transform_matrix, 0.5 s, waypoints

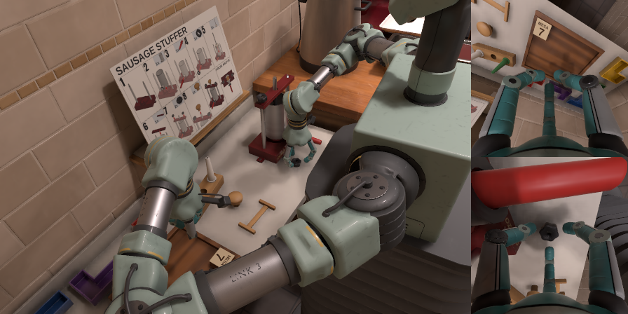R 370 -263 36, 0 0 -100, -76 65 0, 49, tips 0 -33 146, 28 16 146, -28 16 146. L 409 257 257, 13 -8 -99, -77 62 -15, 17, tips 0 17 146, 14 -9 146, -14 -8 146. Base. Camera 1 602 921, 43 -60 -68, -85 -51 -10
right matrix: -0.645 -0.764 -0.001 0.370 -0.764 0.645 0.002 -0.263 -0.001 0.002 -1.000 0.036; gripper: 0.049; thumb: 0.000 -0.033 0.146; index: 0.028 0.016 0.146; middle: -0.028 0.016 0.146
left matrix: -0.624 -0.771 0.125 0.409 -0.781 0.620 -0.077 0.257 -0.018 -0.146 -0.989 0.257; gripper: 0.017; thumb: 0.000 0.017 0.146; index: 0.014 -0.009 0.146; middle: -0.014 -0.008 0.146
base: 0.000 0.000 0.000

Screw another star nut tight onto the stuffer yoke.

right matrix: -0.647 -0.762 0.000 0.370 -0.762 0.647 0.003 -0.263 -0.002 0.002 -1.000 0.021
left matrix: -0.624 -0.771 0.125 0.409 -0.781 0.620 -0.077 0.258 -0.018 -0.146 -0.989 0.257; thumb: 0.000 0.016 0.147; index: 0.014 -0.008 0.146; middle: -0.014 -0.008 0.147
